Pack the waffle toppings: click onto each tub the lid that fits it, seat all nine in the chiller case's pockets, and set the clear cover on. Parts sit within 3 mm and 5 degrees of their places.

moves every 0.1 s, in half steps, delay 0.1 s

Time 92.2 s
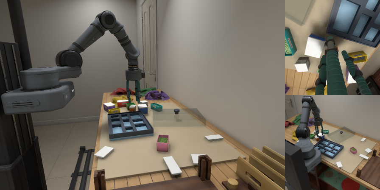C514 R487574518500600500469500405057e454458497

R546486405498528502500e521490446
R546490403498528500500e523494446
R542494405498526500504
R546496403498526500500
R548496403498528500503
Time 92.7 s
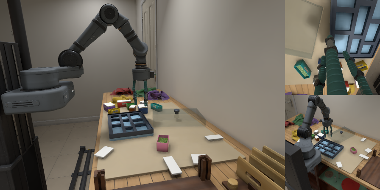C514 R501571490500600500443500418062e463454477

R546496405500528500500
R544498405500528500500
R546498403498528500500
R546500405498526498504
R546500405500526498500
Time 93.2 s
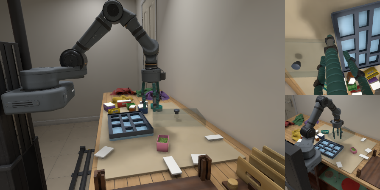C514 R514570463500600500423500436068e471455461

R546500405500528500503
R546502403500528500500
R546504403498528500500
R546504405498528498500
R544506407500526498504
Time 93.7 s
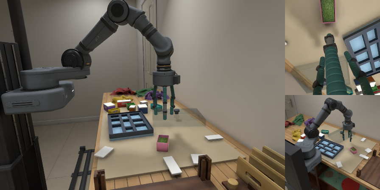C514 R526571437500600500409500458071e481460444

R544508405500526500500
R546510405500528500503
R546514405500528498500
R546516405498528498500
R546522407498528498500
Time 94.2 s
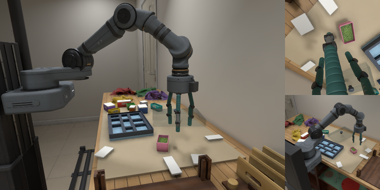C514 R538574413499600500402499481077e488468429

R544530411500526498504
R538542421500526498500
R531550435500524498500
R521546460498516498500
R510536484498510496500
